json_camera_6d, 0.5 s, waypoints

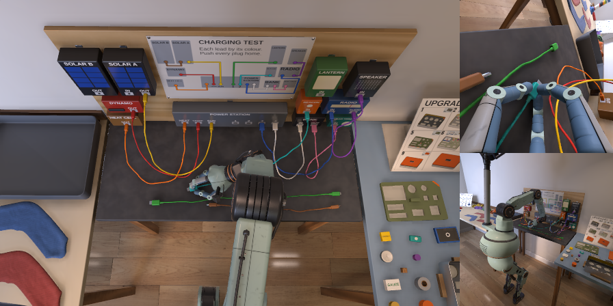R -121 120 1129, -80 33 49, -43 -90 -9, 12, tips 0 -16 145, 9 5 142, -13 11 145. Base. Camera 1877, 1 -35 -94
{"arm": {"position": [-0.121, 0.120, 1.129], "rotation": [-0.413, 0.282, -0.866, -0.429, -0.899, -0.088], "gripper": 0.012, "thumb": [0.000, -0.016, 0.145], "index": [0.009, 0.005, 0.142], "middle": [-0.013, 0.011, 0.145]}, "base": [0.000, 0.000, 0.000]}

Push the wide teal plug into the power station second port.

{"arm": {"position": [-0.120, 0.112, 1.111], "rotation": [-0.423, 0.275, -0.863, -0.415, -0.906, -0.085], "gripper": 0.000, "thumb": [0.000, -0.011, 0.143], "index": [0.007, 0.005, 0.141], "middle": [-0.007, 0.002, 0.141]}, "base": [0.000, 0.000, 0.000]}
